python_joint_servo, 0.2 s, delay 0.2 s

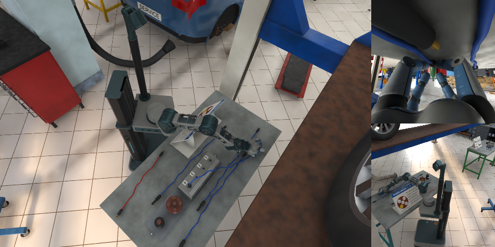R joints 52 -37 64 71 -27 -1 -69, 821 -161 20, 74 25 -62, 18 82 55, 28, tips 0 -23 158, 24 0 157, 0 24 157, -24 0 158. Torso joints 585. Base. Camera 264 -809 1363, 0 52 -86, 100 6 4
arm.servo_j([0.911, -0.637, 1.113, 1.242, -0.463, -0.020, -1.210])
arm.gripper.move(0.028)
arm.move_thumb(0.000, -0.023, 0.158)
arm.move_index(0.024, 0.000, 0.157)
arm.move_middle(0.000, 0.024, 0.157)
arm.move_ring(-0.024, 0.000, 0.158)
torso.move(0.585)
base.move(0.000, 0.000, 0.000)

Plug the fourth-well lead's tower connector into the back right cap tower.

arm.servo_j([0.907, -0.632, 1.129, 1.233, -0.464, -0.024, -1.213])
arm.gripper.move(0.000)
arm.move_thumb(0.000, 0.001, 0.142)
arm.move_index(-0.011, 0.000, 0.133)
arm.move_middle(0.000, -0.011, 0.134)
arm.move_ring(0.012, 0.000, 0.134)
